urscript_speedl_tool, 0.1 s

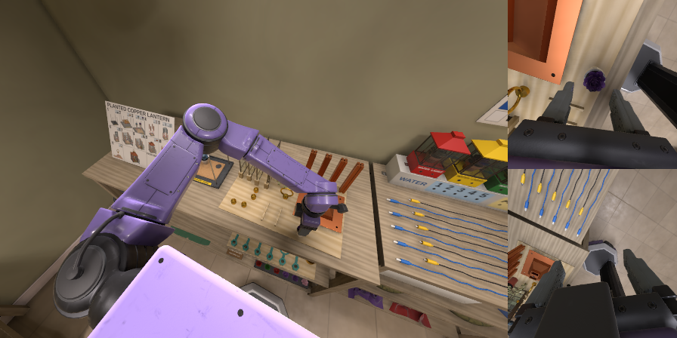R 611 294 81, 0 100 0, 32 0 -95, 94. L 177 596 241, -1 100 0, -23 0 -97, 57. Base. Head 26 50. Camera 694, 0 77 64, 100 0 0

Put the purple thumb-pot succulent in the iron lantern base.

speedl(in_tool([0.000, 0.000, 0.000, 0.00, 0.00, 0.00]), a=5) # right
rq_move(0) # right
speedl(in_tool([0.008, 0.003, 0.015, 0.00, 0.00, 0.00]), a=5) # left
rq_move(101) # left
set_base([0.000, 0.000, 0.00])
set_head([0.00, 0.00])
